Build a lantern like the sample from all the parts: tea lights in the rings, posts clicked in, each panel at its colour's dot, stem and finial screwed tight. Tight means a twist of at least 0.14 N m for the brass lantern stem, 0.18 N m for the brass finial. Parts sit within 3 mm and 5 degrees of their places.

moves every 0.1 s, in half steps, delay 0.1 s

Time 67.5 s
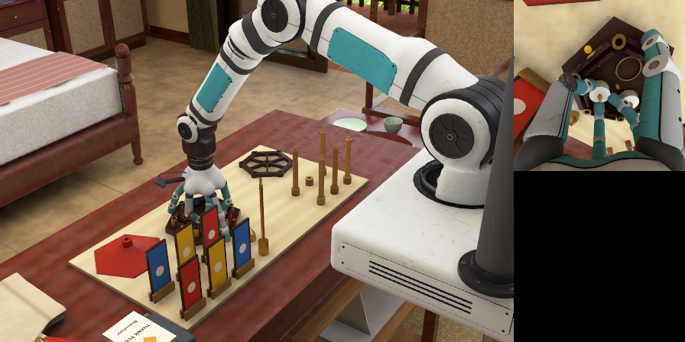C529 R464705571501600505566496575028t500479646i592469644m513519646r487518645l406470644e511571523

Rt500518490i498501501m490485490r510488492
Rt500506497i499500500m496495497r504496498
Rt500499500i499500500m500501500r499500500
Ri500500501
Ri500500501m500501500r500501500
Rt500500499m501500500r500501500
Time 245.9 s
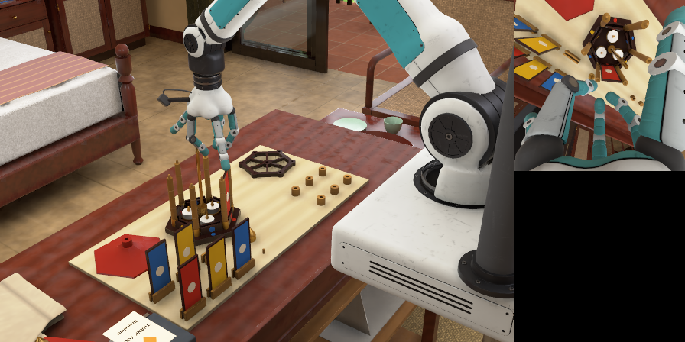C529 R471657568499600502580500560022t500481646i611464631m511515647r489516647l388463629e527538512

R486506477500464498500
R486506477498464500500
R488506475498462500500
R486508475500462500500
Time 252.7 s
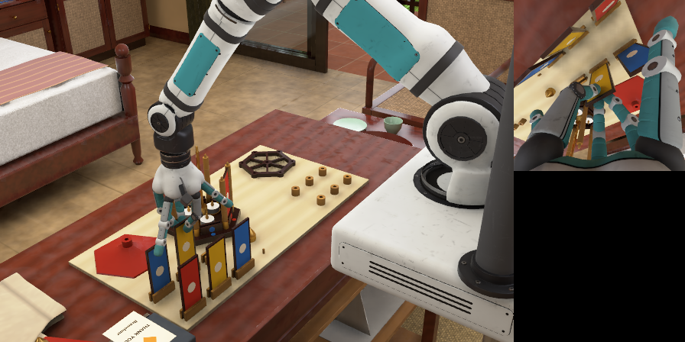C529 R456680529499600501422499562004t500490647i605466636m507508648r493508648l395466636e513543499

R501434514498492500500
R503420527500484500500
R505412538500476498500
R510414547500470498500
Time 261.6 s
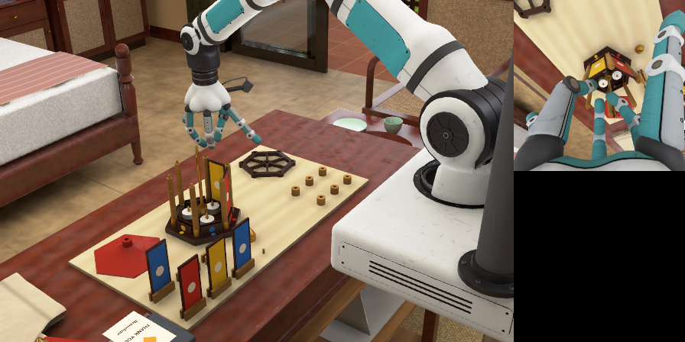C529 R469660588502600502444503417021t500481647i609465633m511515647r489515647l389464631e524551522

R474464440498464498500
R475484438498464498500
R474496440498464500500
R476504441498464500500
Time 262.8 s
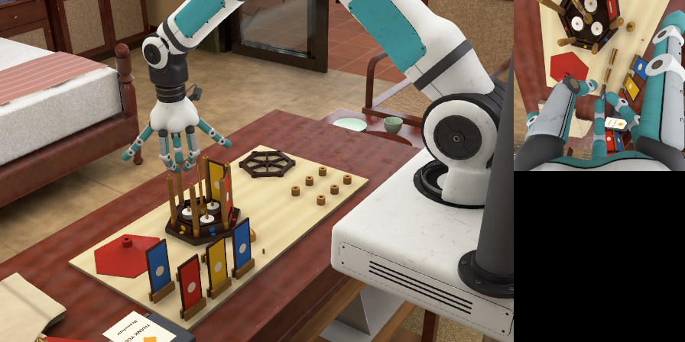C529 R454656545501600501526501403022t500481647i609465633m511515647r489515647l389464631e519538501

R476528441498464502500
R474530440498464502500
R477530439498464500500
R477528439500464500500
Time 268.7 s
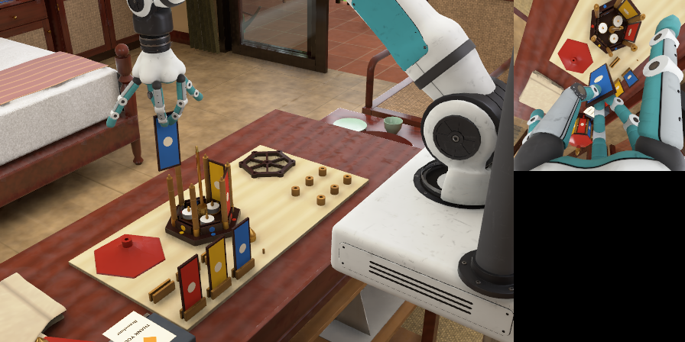C529 R449630561500600500556500417006t500491647i605466636m507510647r493509647l395466635e522539507

R509494605502518500500
R507512605502518500500
R505528603502516500500
R504554590500514500500
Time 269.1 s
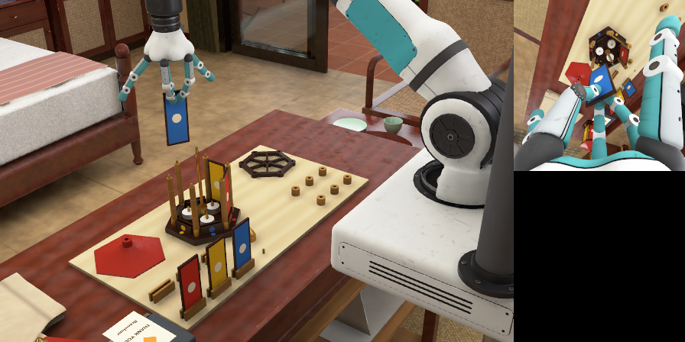C529 R452629580500600500546500411006t500491647i605466636m507510647r493509647l395466635e521547515

R503576574500512500500
R500592553502508500500
R498600532502506500500
R497604518
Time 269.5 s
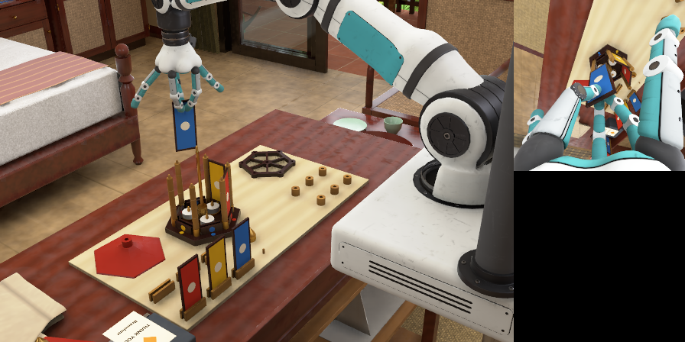C529 R454644595500600500538500407006t500491647i606466636m507510647r493509647l395466635e518563525

R496604509
R495596505
R495582505
R495560505m499498498
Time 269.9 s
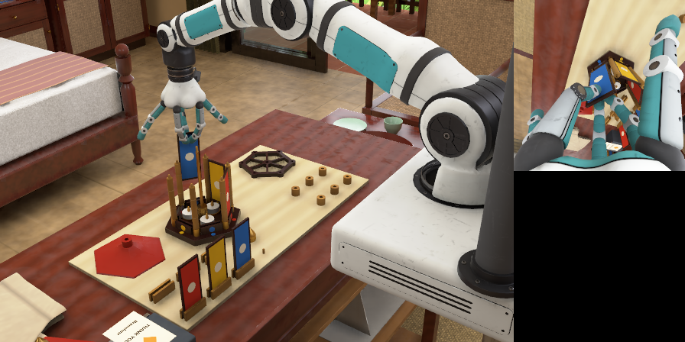C529 R454668597500600500536500407006t500491647i606466636m507510647r493509647l395466635e515575529

R495538505
R495518505
hold
hold
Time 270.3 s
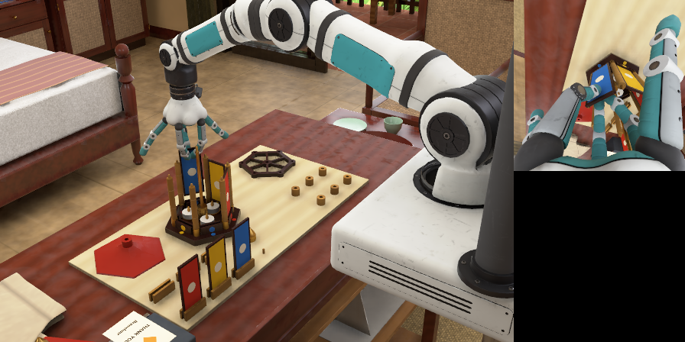C529 R454674597500600500536500407006t500491647i606466636m507510646r493509647l395466635e515577530

hold
hold
hold
hold
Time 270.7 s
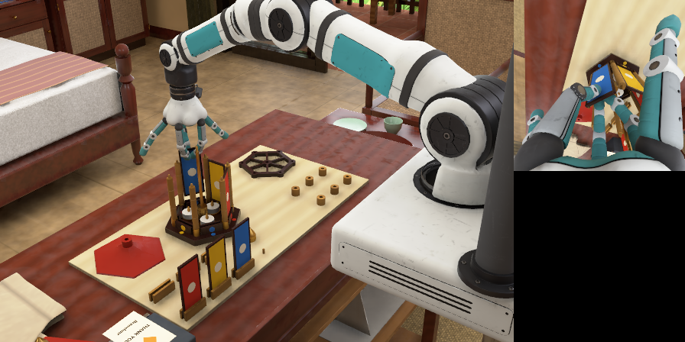C529 R454674597500600501536500407006t500491647i606466636m507510646r493509647l395466635e515577530

R495504503500498500500
R496504501
R496504499500496502500
R496504499
R498504498
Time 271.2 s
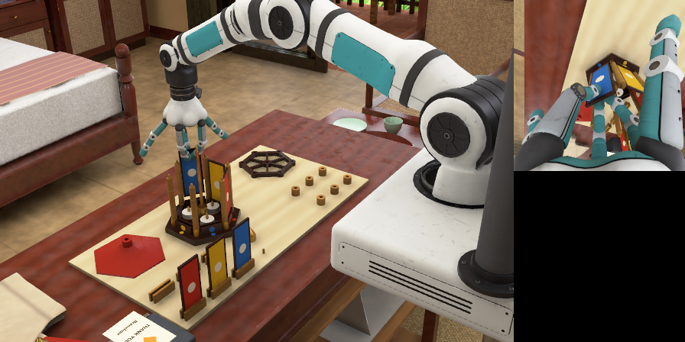C529 R454674596499600501538501408006t500491647i606466636m507510646r493509647l395466635e515576529

R499508494500498500500
R499508494
R501506496
R498504500
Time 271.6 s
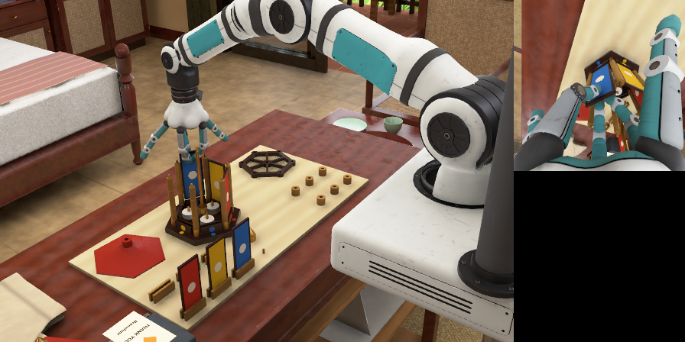C529 R455675594499600501539501408006t500491647i606466636m507510646r493509647l395466635e515573528

hold
hold
Rm499499500r502497498
hold
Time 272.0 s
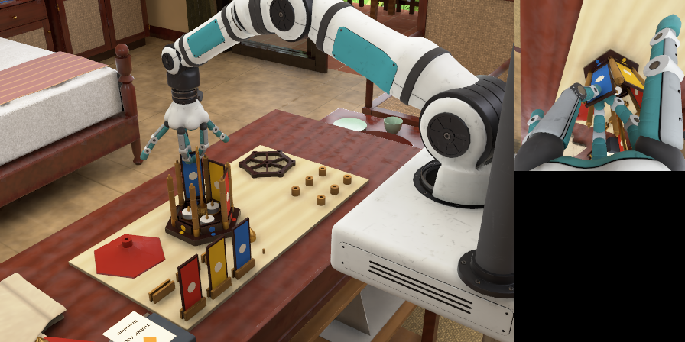C529 R455675593499600501539501408006t500491647i606466636m507510646r493509647l395466635e516572528

hold
R497506506502500500500
R497506506502500502500
hold
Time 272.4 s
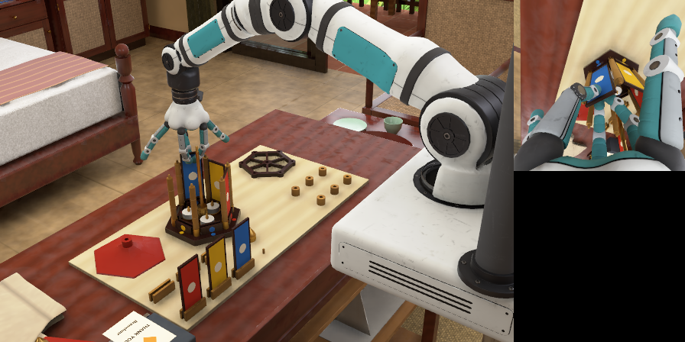C529 R455675593499600501539502408005t500491647i606466636m507510647r493509647l395466635e516572528

R497506504
R495510503
R495514505
R495514505
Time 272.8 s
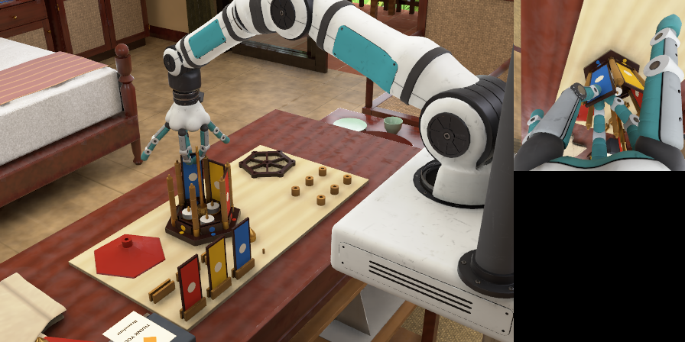C529 R455676593498600502539502408005t500491647i606466635m507510647r493509647l395466635e516572528

R497514506
hold
hold
hold
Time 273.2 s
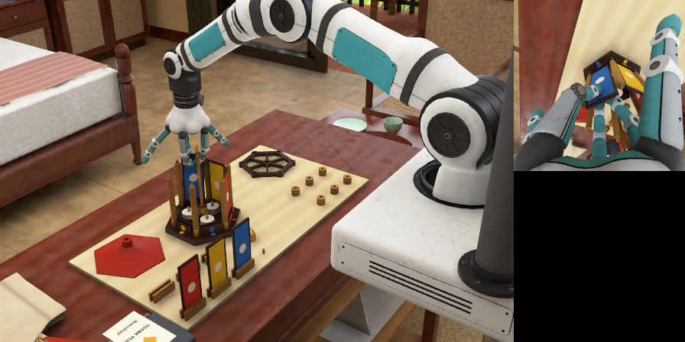C529 R455678593498600502539502408005t500491647i606466635m507510647r493509647l395466635e516573528

R495512503
R495520503
R495524505
R495522505t500502499i502499498r501499499
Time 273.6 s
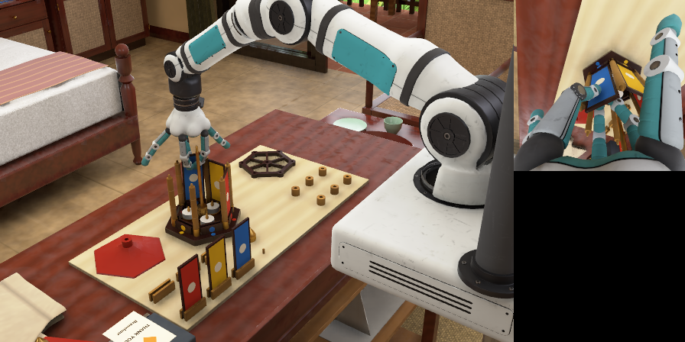C529 R455680593498600502539502408005t500491647i606466635m507510647r493509647l395466635e515574529

Rt500501500i501500499m500499500r501500500
R497508506t500499500i501500500m500501500r500501500
Ri501500499
Rt500499500m501501500r499501500
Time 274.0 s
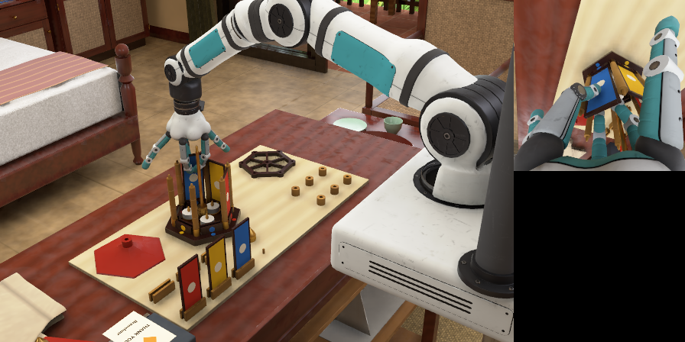C529 R455682593498600502539502408007t500490647i605466636m508511647r493510647l395466635e515575529

Rt500499500m501501500
Rt500497500m502503500r498502500
Rt500495500i502499499r498503500l499500499
Ri504498497m501501500r499502500l496499497
Ri505498496l494498496
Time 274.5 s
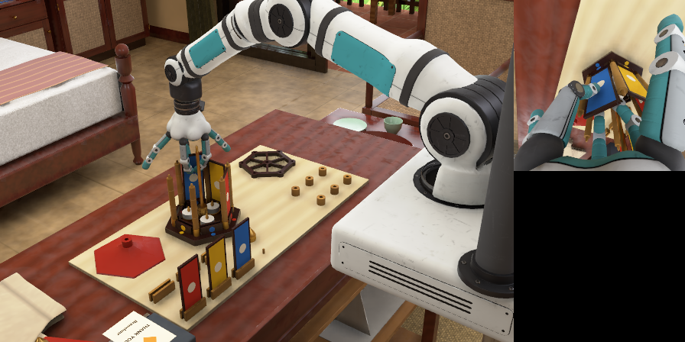C529 R455682593498600502539502408012t500487647i606466635m509513647r492511647l395466635e515575529

Ri504498496
Ri503499497l497499497
Rl498499498
hold
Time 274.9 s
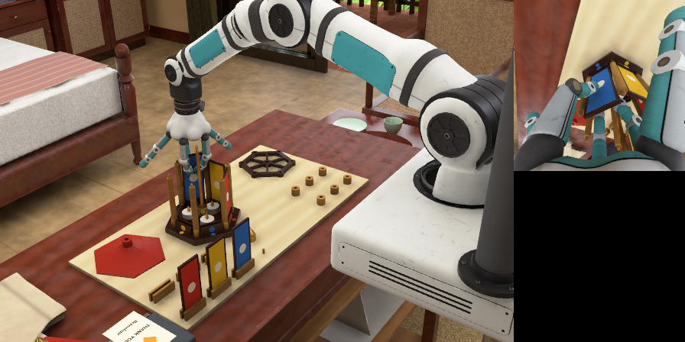C529 R455682593498600502539502408015t500485647i611464631m510513647r491512647l389464631e515575529

hold
R495492505
R495478503t500499500r499501500
R495464503t500496500m502502500r498503500
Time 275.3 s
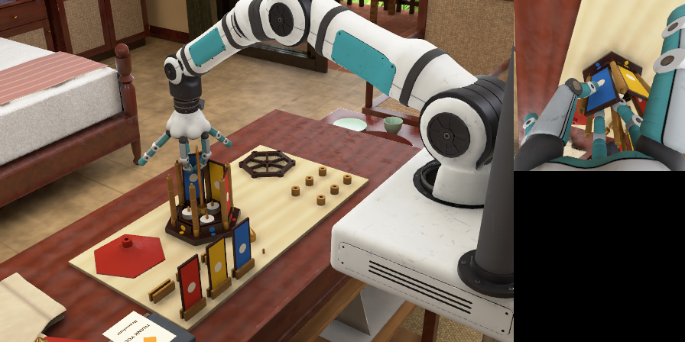C529 R455679593498600502539502408015t500485647i612463629m510513647r491513647l387463629e515573528

R497454504500502500500
R500434498500508500500
R504418491498516500500r499501500
R505420483498526500500
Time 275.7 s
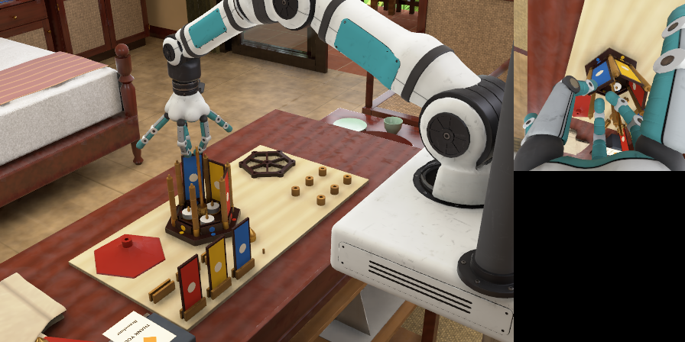C529 R456664592497600502533503406021t500481647i612463629m511515647r489515647l387463629e518563525

R511436476498534498500
R511454474498536498500
R511470474498536500500
R511482474498536500500
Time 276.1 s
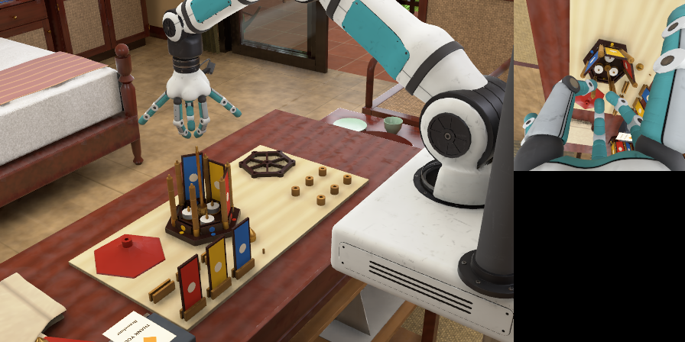C529 R459653586498600502511502401022t500481647i612463629m511515647r489515647l387463629e521554521

R511488472498538500500
R511492472498538500500
R511496474498536500500
R511500474498536500500
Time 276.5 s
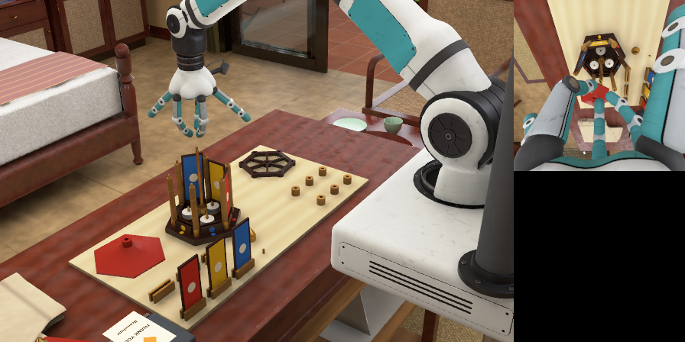C529 R462650579498600502479501402022t500481647i612463629m511515647r489515647l387463629e524544516

R513504474498536500500
R513504474498538500500
R511508472498538500500
R511508472498536500500
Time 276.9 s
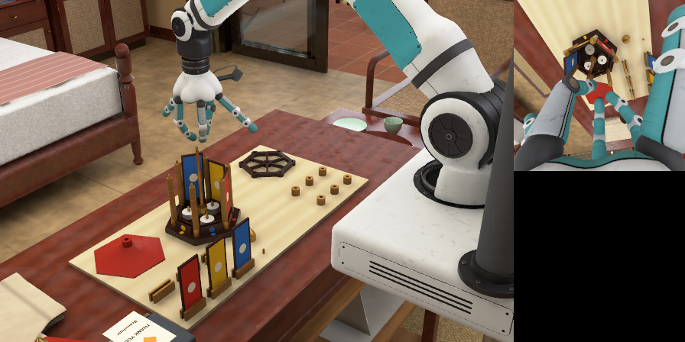C529 R465650573498600501455500411022t500481647i612463629m511515647r489515647l387463629e526541513

R511510472498536500500
R511510474500536500500
R513514472500536500500
R513514472498538500500
